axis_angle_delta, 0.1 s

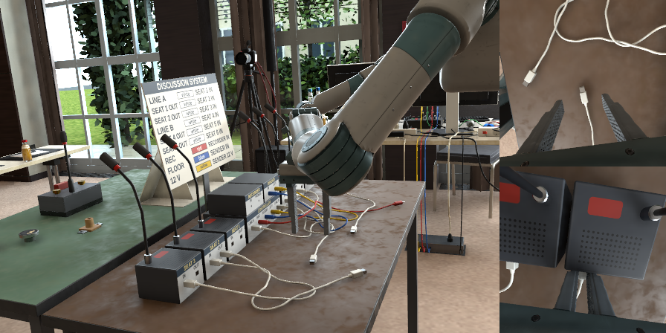R 609 -421 44, -1 0 -100, -1 -100 0, 14. L 414 211 93, 0 0 -100, 100 8 0, 68. Base. Camera 46 1338 516, 41 -89 -21, -91 -40 -8

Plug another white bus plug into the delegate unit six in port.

right position: 0.6 0.1 0.1; rotation: 0.12 -0.99 0.00 1.0; gripper: 0.0
left position: 0.1 -0.8 -1.5; rotation: 0.01 0.03 1.00 2.0; gripper: 3.4
